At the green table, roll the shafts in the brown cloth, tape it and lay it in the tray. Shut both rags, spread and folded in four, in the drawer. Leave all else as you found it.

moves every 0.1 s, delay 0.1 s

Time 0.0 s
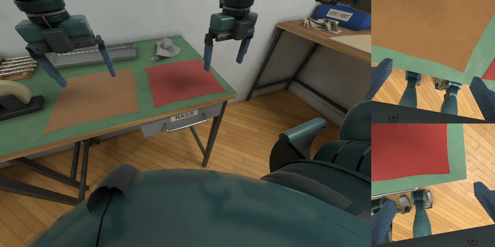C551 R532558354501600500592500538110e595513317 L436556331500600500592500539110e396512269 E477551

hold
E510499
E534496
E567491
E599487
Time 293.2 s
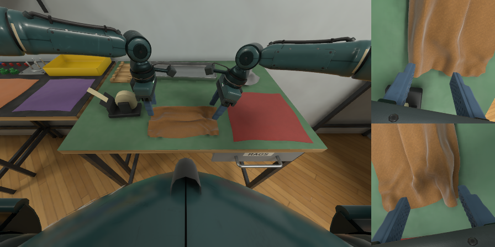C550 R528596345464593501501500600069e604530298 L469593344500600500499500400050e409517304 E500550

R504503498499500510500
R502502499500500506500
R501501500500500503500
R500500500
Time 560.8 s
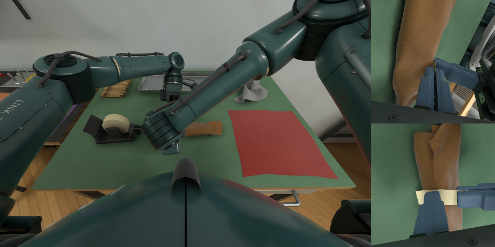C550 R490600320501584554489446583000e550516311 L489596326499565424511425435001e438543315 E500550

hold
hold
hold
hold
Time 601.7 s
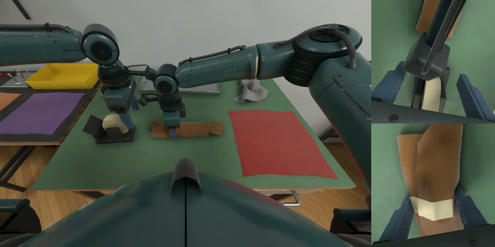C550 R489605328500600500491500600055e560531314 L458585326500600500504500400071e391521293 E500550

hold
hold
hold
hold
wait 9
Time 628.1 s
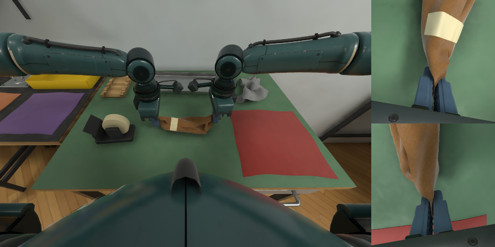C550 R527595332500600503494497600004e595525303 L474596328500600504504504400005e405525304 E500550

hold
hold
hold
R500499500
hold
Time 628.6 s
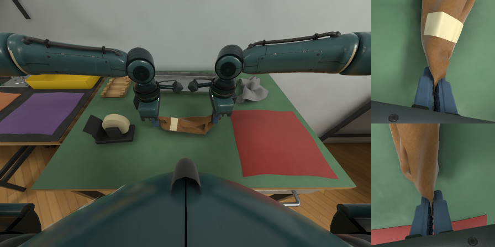C550 R527595332500600503494497600004e595525303 L474596328500600504504504400005e405525304 E500550

R501498500 L500498500
R501497500
R501496500 L499497500
R501496500501501500500
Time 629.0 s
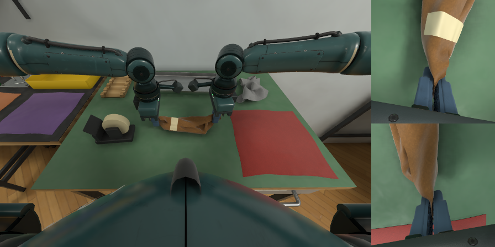C550 R527595332500600503494497600004e595525303 L474596328500600504504504400005e404525304 E500550

R501496499 L499497501
R501496499 L499497501501500500500
R501496500
R501496500 L499498500
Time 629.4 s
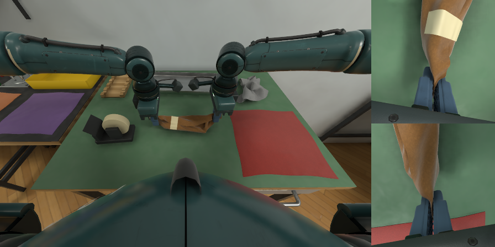C550 R527594332500600504495496600004e596524302 L474595329500600504504504400005e404524303 E500550

R501496500
R501496499501501500500 L499497500
R501496499
hold
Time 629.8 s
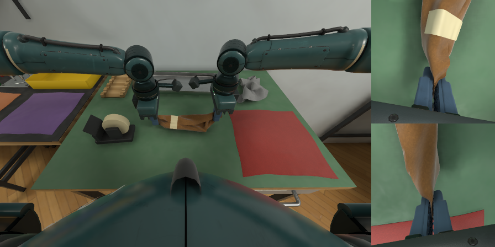C550 R528592332500600505496495600004e596524302 L474595329500600504504504400005e404524303 E500550

R501498500
hold
L500498500501500500500
hold
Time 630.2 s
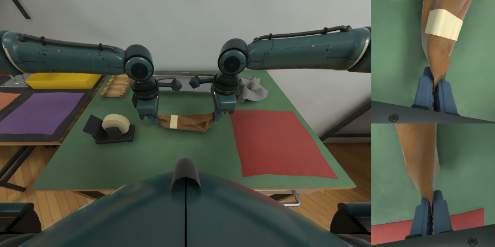C550 R528592332500600505496495600004e596524302 L474595329500600504504504400005e404524303 E500550

hold
L499499499
hold
hold
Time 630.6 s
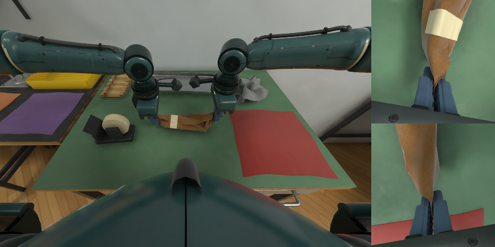C550 R528592332500600505496495600004e596524302 L473595329500600505504505400005e404524303 E500550

L500499500
hold
R500498500 L500498500
R500496501 L500496501
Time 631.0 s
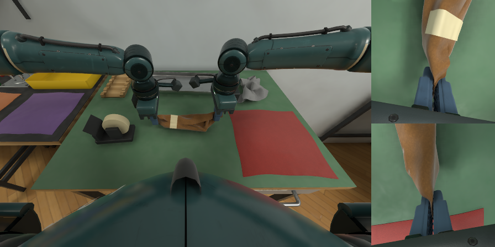C550 R528592332500600505496495600004e596524302 L474595329500600505504505400005e404524303 E500550

R500492503501500500500 L499493503e500492498
R500488504 L499489504501500500500e500492498
R500484507502500500500 L499485507502499500500e500493498
R499480510503500500500 L498482510502499500500
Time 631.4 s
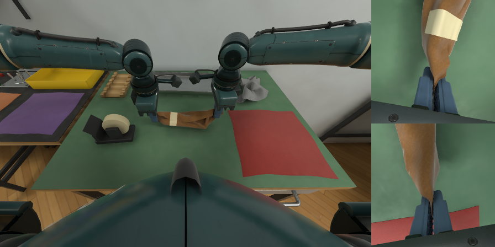C550 R528587334500600507496493600004e596522302 L473591331500600506504506400005e404521303 E500550

R498481514503500500500 L497482514503500500500
R497485518503501500500e493491501 L496486519504501500500
R497491521504501500500 L496491524505501500500
R497495523505501500500 L497495526505501500500
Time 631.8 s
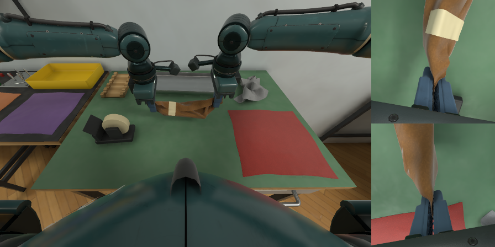C550 R527581342500599511497489599004e593519302 L472585339500599511504511401005e404520302 E500550

R497497524505501500500 L497497526505501500500
R497498524505501500500 L497498526505501500500
R497498524505501500500 L496498526505501500500e505499503
R496498524505501500500 L496498525505501500500e506498503
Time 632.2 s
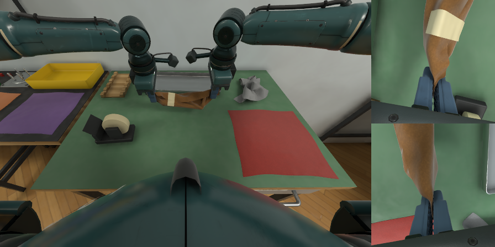C550 R525581352500598518498482598004e590519304 L471585350500598517502517402005e406521303 E500550

R496498524505501500500 L496497526505501500500
R497498524505501500500 L497498526505501500500
R497498524505501500500 L497498526505501500500
R497498524505501500500 L497498526505501500500
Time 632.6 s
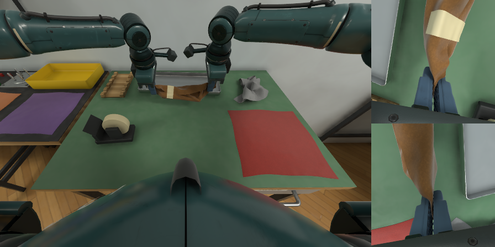C550 R524580362500597524499476597004e585520307 L469584361500597524501524403005e408521305 E500550

R497499524505501500500e489500504 L496498526505501500500
R497499524505501500500e488500504 L497499526505501500500
R497499525506501500500e489502504 L497499527506501500500
R497501525506501500500e488504505 L497500527506501500500
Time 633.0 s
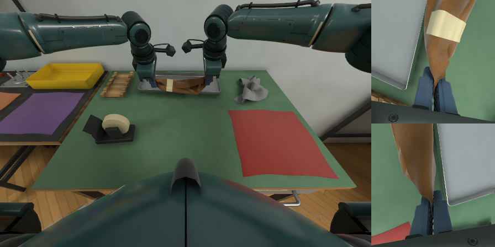C550 R522580373501595531501469595004e580521309 L468584373501595530499530405005e412523307 E500550

R498502524505501500500e487504505 L497501526505501500500
R497501524505501500500 L497501526505501500500
R497501525505501500500 L497500526506501500500
R497501525505501500500 L498500526506501500500
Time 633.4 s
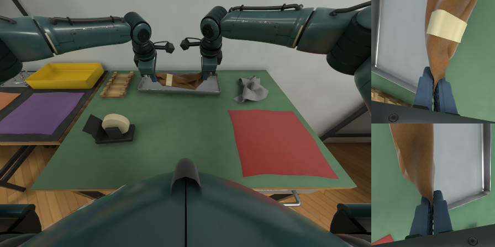C550 R521581384501593536502464593004e574523311 L467585384501593537498537407005e415526309 E500550

R498501524506501500500 L497501526505501500500e511504505
R498501524506501500500 L497501526505501500500e512504505
R498501521505501500500 L498500523505501500500e510506504
R498501518504501500500 L498500519504501500500e510504504
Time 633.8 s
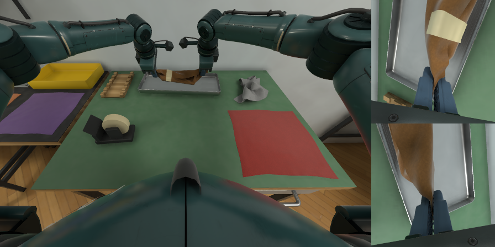C550 R520582393502591542503458590004e567527313 L466586395502591542496542409005e421529311 E500550

R499500513503501500500 L498499514504500500500
R500500508 L499499509503500500500
R500498505502500500500 L499499505
R500498502
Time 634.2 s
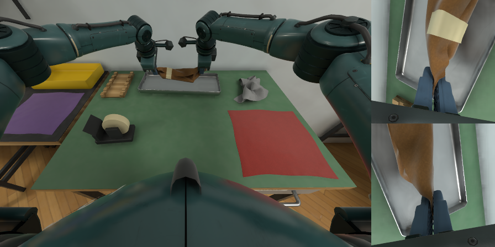C550 R520582398502589545504455589004e564528313 L465586399502589545496545411004e423529312 E500550

hold
hold
hold
hold
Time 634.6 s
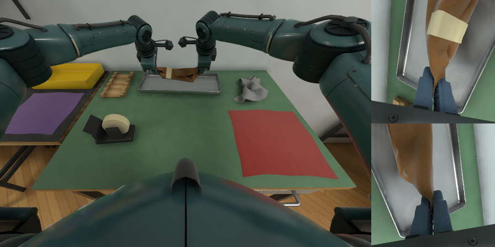C550 R520582398502589545504455589004e564528313 L465586399502589545496545411004e423530312 E500550

hold
hold
hold
R500499500 L500499500
R500500500 L500500500
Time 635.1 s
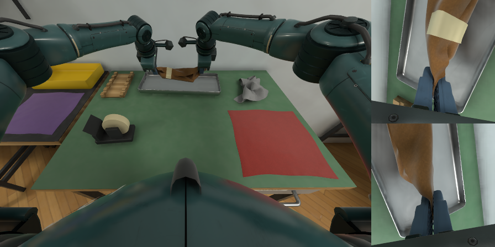C550 R520582398502589545504455589004e564528313 L465586399502589545496545411004e423530312 E500550

R500501500 L500502501
R500502501 L500504501
R500502501 L500504501
R500502501 L500504501501500500500
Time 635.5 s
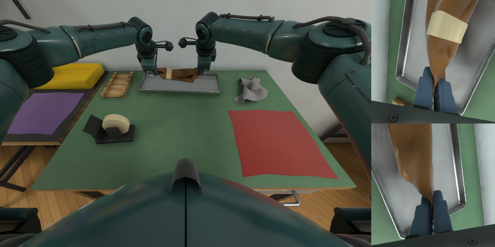C550 R520583398502589545504455589004e563529313 L465588400502589545496545411004e424531312 E500550

R501502501 L500504501
R501503501 L500504500
R500503500501501500500 L500504501
R500502500 L500504501501500500500
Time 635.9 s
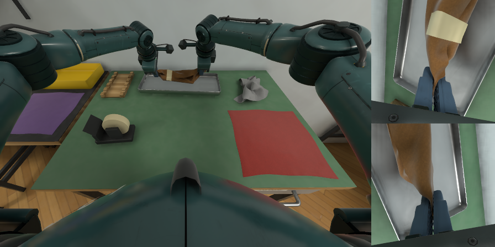C550 R520585399502589545504455589004e563530314 L465590400502589545496545411004e424532313 E500550

R500502501 L500504501
R500502501 L500504501
R500502501 L500504501501500500500
R500502501501500500500 L500504501
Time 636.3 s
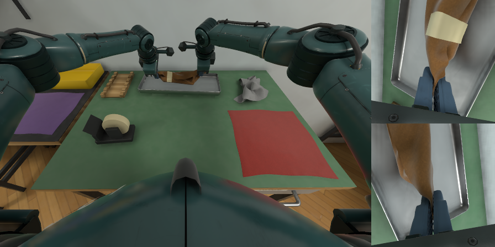C550 R520587399502589546504454589004e563531314 L466593401502589546496546411004e425534313 E500550

R500502501 L499504501
R500502501 L499504501
R500502501 L500504501501501500500
R500502501501500500500 L500504501
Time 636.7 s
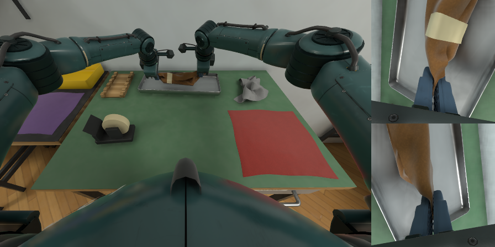C550 R520588400502589546504454589004e562532314 L466595402502589546496546411004e425535313 E500550

R500503501 L500504501
R501503501 L500504501
R501503501 L500503502501500499500
R500503502501500500500 L500502502
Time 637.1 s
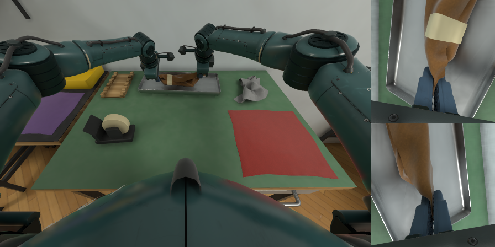C550 R520590400502589546504453588004e562534314 L466598402502588547495547412004e425537313 E500550

R500504502 L499502501501500500500
R501504502 L500502501
R501505501 L500502502
R500505501501500500500 L500502502501500500500
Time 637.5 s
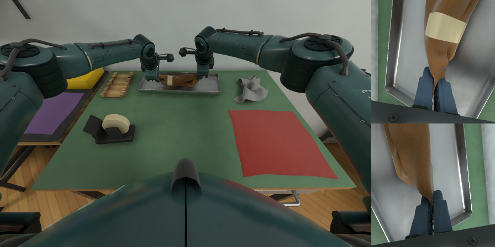C550 R520592402502588547504453588004e561535314 L465599403503588547496547412004e426538314 E500550

R499505502 L500502502
R499505502 L499503502
R500505502501500500500 L500503502
R500505502 L500502502501500500500
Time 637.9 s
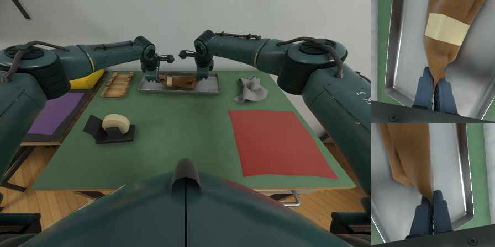C550 R520595402502588548504452588004e560537314 L465600404503588548496548412004e427539314 E500550

R500505502 L500502502
R500505502 L499503502
R500505502501500500500 L499502502
R500505502 L499501502501500500500
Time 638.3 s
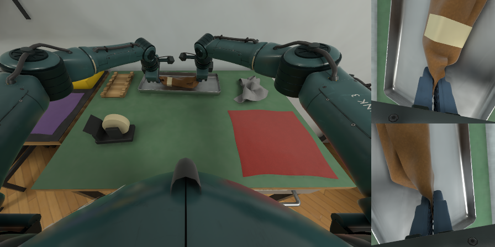C550 R520597403502587548504452587004e559538315 L465602405503587548496548413004e427540314 E500550

R500505502 L500501502
R500505502501500500500 L500502502
R500506502 L500501503501500500500
R501506502 L500501503
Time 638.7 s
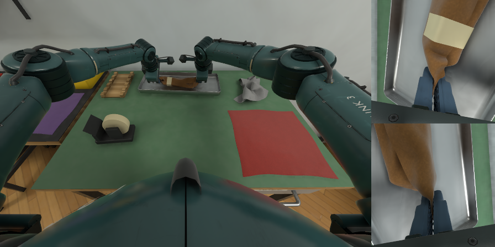C550 R520599404502587550504450587004e559540315 L465602406503587549496549413004e428540314 E500550

R500505502 L499502502
R500504502501501500500 L500502502501500500500
R500503502
R499503501
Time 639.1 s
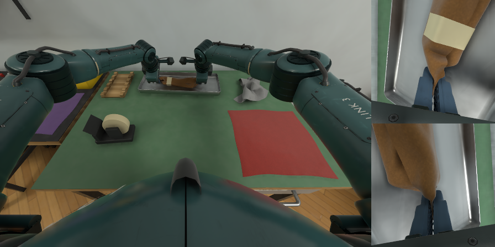C550 R520601405503586550505450586004e558541315 L465603407503586550496550414004e429541314 E500550

hold
hold
R500500500
hold
hold
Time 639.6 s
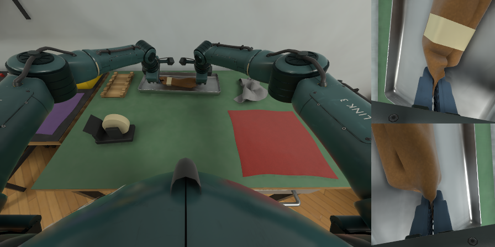C550 R520601405503586550505450586004e558541315 L465603407503586550496550414004e429541314 E500550

hold
hold
hold
hold
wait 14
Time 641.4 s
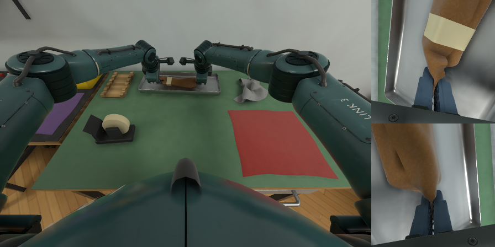C550 R520601405503586550505450586004e558541315 L465603407503586550496550414004e429541314 E500550

hold
hold
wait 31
L499500501
R501501500
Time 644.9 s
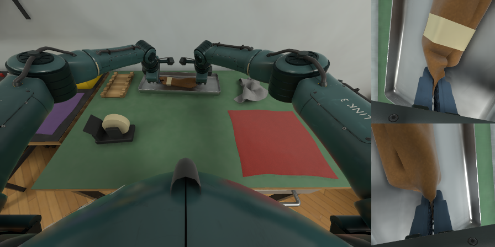C550 R520601405503586550505450586004e558541315 L465603407503586550496550414004e429541314 E500550

R501501500500499500500 L499500500
R502501501 L498500500
L497500501500499500500
R502500500 L498500501
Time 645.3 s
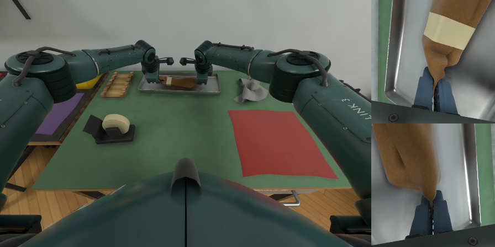C550 R521601405502586550504450586004e558541315 L464603407503587550496550414004e428541314 E500550

hold
L499500500
hold
hold
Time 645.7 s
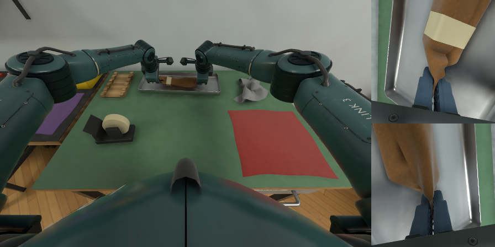C550 R521601405502587550504450586004e559541315 L464603407502587550496550413004e428541314 E500550

hold
hold
hold
R501500501500500500509 L499499501500500500508
R501500501500500500510 L499499501500500500510
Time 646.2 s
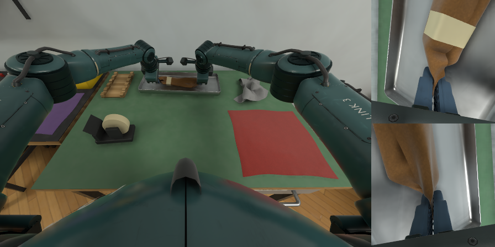C550 R521601405502587550504450586005e559541315 L464603407502587550496550413004e428541314 E500550

R500499500500500500505 L500499500501500500506
R499498500500500500505 L500498499501500500504
R500497500 L500497499
R500497499500500500509 L500496500500500500514
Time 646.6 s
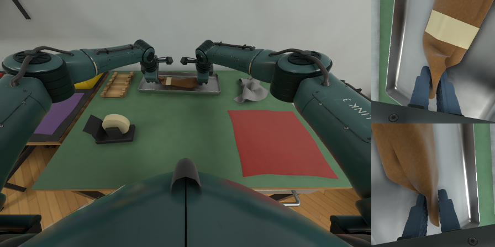C550 R521601405502587550504450586019e559541315 L464602407502586550496550414019e427540314 E500550

R501494498 L500495499
R501491497500500500503e504489499 L500492496500500500503
R501487494 L500487493e492487498
R501483491500500500505 L499483491500500500505
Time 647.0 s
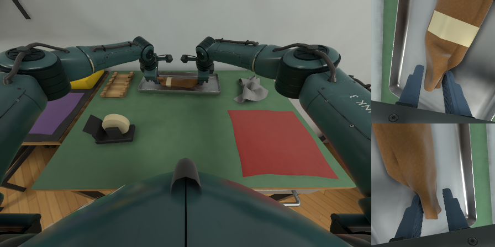C550 R521597404502587550504450587028e561537314 L464598405502586550496551414028e425537314 E500550

R502482490 L500482490
R501483491499500500508 L500484490499500500509
R500486492 L500486492
R500487493498500500508 L500487493498500500508
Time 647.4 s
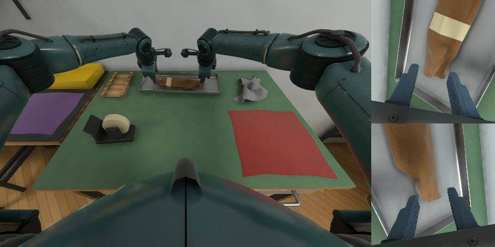C550 R522590400502587550504450587041e566532314 L464591401502587550496550414042e421532312 E500550

R501489493 L501488493
R501489494499500500508 L501488493499500501508
R500489494499500500500 L500488494499500501500
R500490494498500500500 L500489494
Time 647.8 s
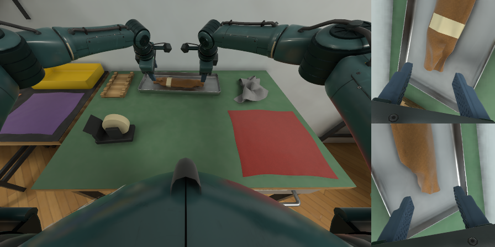C550 R522585397502588548504452588057e568529313 L464586398502587548496548413058e419529311 E500550

R500492495499500500503 L500493495499500500500
R500495497 L500495497
L500497499
L500499500499500500503
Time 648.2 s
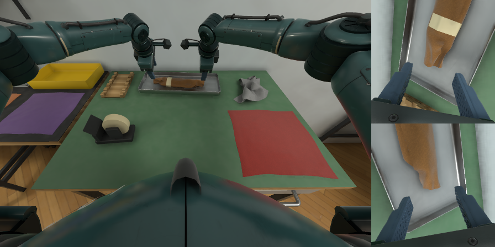C550 R522583395502588547504453588060e569527313 L464583397502588548496548412058e418528311 E500550

R500500500
hold
hold
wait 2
R505498498499500500497 L503498496500499498500
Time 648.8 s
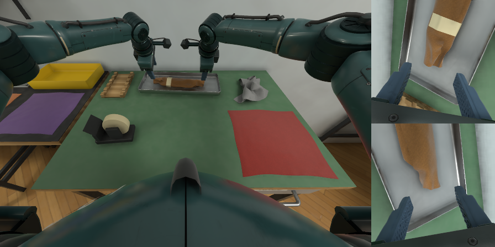C550 R522583395502588547504453588060e569527313 L464583397502588547496547412061e419528311 E500550

R512494495498500500500 L507495492500497497495
R521488490497501501500 L511491485499494496500
R529484487496501502488 L516488479498492494497e495487495
R534481486496501502500 L519486476498491492500
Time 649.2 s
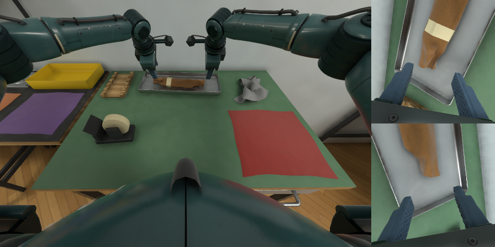C550 R530578392501590543505457590048e578524310 L469580391504589546506546411052e417525309 E500550

R536481485495501502492e531487486 L520486475498490492497
R537483485495501502500 L522487475498490492500
R537485485496501502500 L523488476498490491500
R537490488496501501500 L528491478497490489500
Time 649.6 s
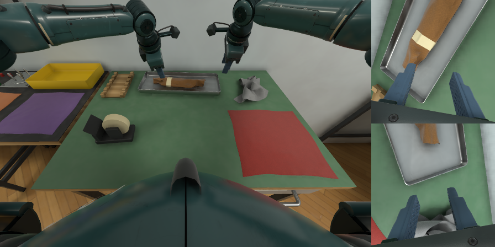C550 R546571385499593538508462592040e591520304 L478574380508589545525542413049e415520308 E500550

R536493491497502501500 L533494480496489488496
R535496492498502501500 L536497481496489487500e511496503
R536497492498502500500 L537498481497489487500
R536498492497501500500 L537497481497489487500
